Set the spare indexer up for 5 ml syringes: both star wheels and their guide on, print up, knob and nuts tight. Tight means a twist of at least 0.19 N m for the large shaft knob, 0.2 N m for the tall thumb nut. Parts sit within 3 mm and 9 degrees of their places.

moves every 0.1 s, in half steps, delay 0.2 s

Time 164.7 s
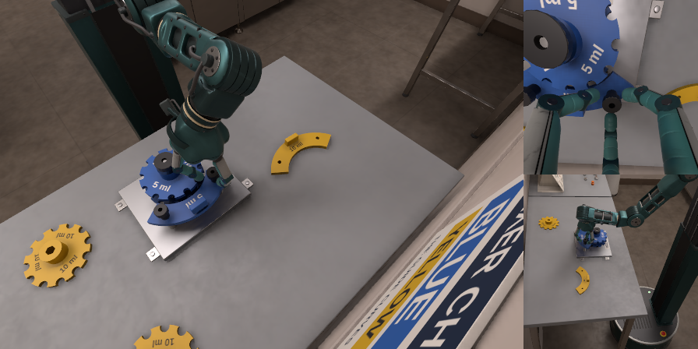C558 R467622326500600500596500526036t500474652i523514652m477513652e443567383

R500502502500418500500t500499500
R500500502500400500500
R500500502500390500500
R498500500498390498500t500502500i497499500m503498500
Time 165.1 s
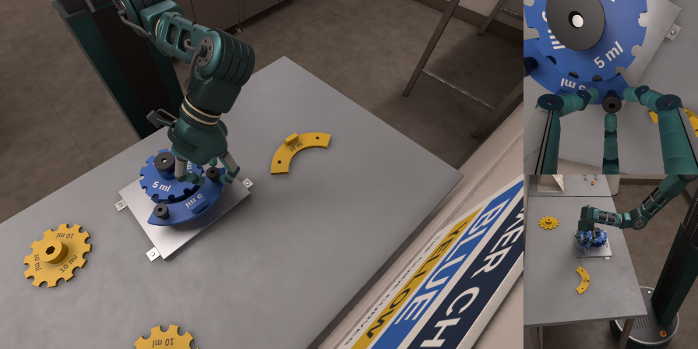C558 R467622326500600501576499565038t500473652i524514653m477514653e440570387

R498500500498390498500t500508500i493496500m505497500
R498500500500392498500t500510500
R500500500500406498500t500505500m505497500
R500500498498432498500t500504500i496498500m505497500
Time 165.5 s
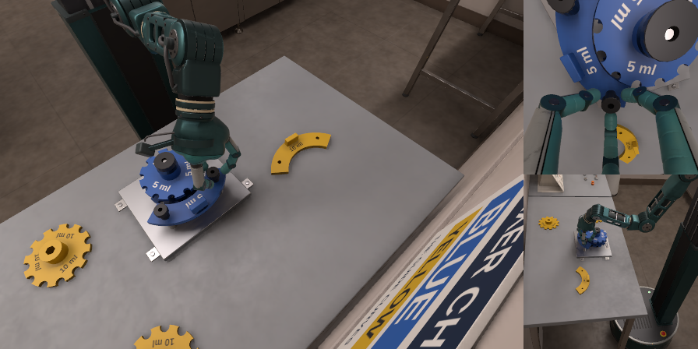C558 R467622326500600500507500600029t500477652i520512653m480512653e432576395

R500500500498486500500t500507497i490494495m510494495
R498500500500538500500t500515492i480488488m520489488
R500502500502578500500t500519489i476486483m525486482
R500500500502600500500t500514492i481489488m520489487
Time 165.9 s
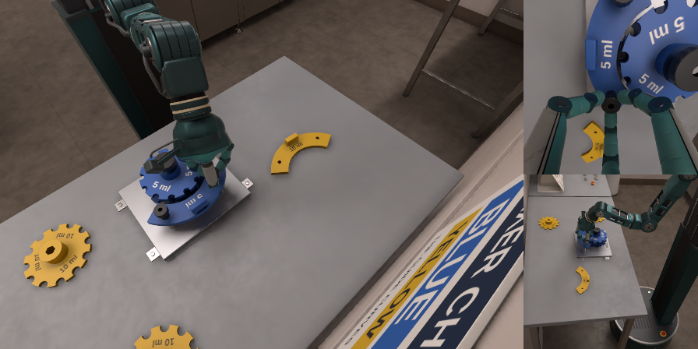C558 R467622326500600500476500597020t500482652i516509652m483510652e427578398

R500498502500610500500t500512494i484491490m518490489
R500498500498612502500t500515492i479488487m522487486
R502498500500612502500t500519490i475486483m526485482
R502498500500610502500t500515492i480489488m521488487
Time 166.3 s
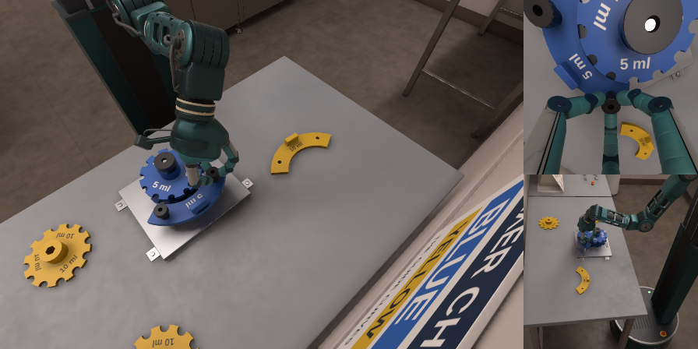C558 R467622326501600500545499589018t500483651i515509651m484509652e433575394

R502498498500594502500t500505498i493496497m507496497
R502496498500570502500t500499500i501500500m499500500
R502498498500516500500t500498500m499501500
R502498498502462500500t500498500i501501500m498501500
